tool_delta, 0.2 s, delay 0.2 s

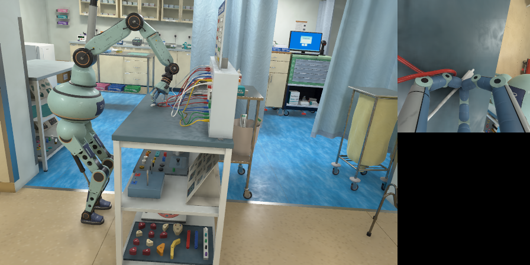R -242 464 1804, -36 83 -43, -93 -28 25, 2, tips 0 -12 132, 5 2 129, -8 5 133. Base. Camera 1336, 2 33 94, 100 -7 0

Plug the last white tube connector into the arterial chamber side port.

R515501471499500500498t500506496i494498496m509493493 B500500500
